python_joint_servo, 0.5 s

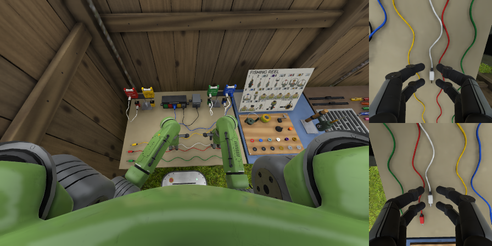R joints 1 -54 70 77 38 -114 36, 334 -201 52, 0 1 -100, 100 1 0, 23, tips 19 -19 147, 18 20 147, -18 19 146, -18 -19 147. L joints -30 -54 86 55 33 -105 63, 335 54 50, 2 0 -100, -100 0 -2, 22, tips 18 19 147, 18 -19 146, -18 -19 147, -18 19 147. Torso joints 787. Base. Camera 93 -2 813, 45 -2 -89, -4 -100 0
right.servo_j([0.023, -0.941, 1.225, 1.342, 0.664, -1.987, 0.625])
right.gripper.move(0.023)
right.move_thumb(0.019, -0.019, 0.147)
right.move_index(0.018, 0.020, 0.147)
right.move_middle(-0.018, 0.019, 0.146)
right.move_ring(-0.018, -0.019, 0.147)
left.servo_j([-0.521, -0.939, 1.509, 0.954, 0.567, -1.827, 1.095])
left.gripper.move(0.022)
left.move_thumb(0.018, 0.019, 0.147)
left.move_index(0.018, -0.019, 0.146)
left.move_middle(-0.018, -0.019, 0.147)
left.move_ring(-0.018, 0.019, 0.147)
torso.move(0.787)
base.move(0.000, 0.000, 0.000)

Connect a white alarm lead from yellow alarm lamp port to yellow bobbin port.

right.servo_j([0.031, -0.880, 1.134, 1.301, 0.612, -1.885, 0.543])
right.move_index(0.018, 0.019, 0.147)
right.move_middle(-0.018, 0.019, 0.147)
left.servo_j([-0.530, -0.890, 1.449, 0.891, 0.521, -1.726, 1.058])
left.move_middle(-0.018, -0.020, 0.147)
left.move_ring(-0.018, 0.020, 0.147)
